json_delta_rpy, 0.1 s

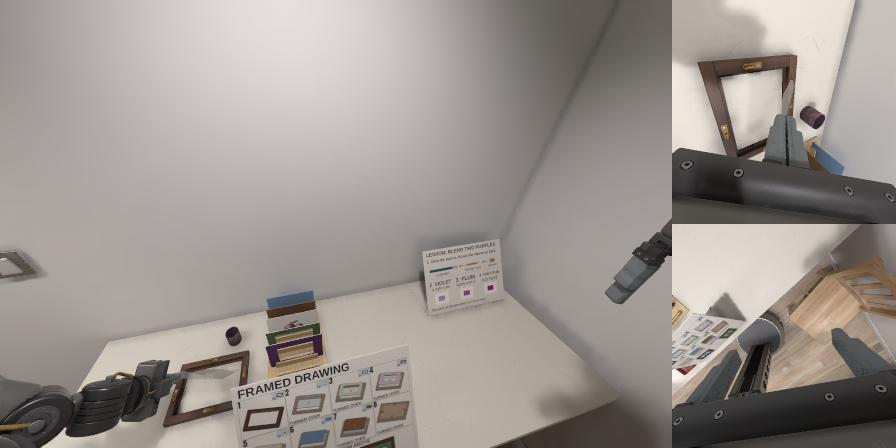R 452 -379 564, 0 0 -100, 0 -100 0, 110. L 314 527 131, 56 13 -82, 80 19 57, 1. Base. Head 14 32. Camera 136 22 821, 82 21 -53, 25 -97 0

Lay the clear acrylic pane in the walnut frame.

{"left": {"position": {"x": 0.2, "y": 0.0, "z": -6.4}, "grip": 0.00}}
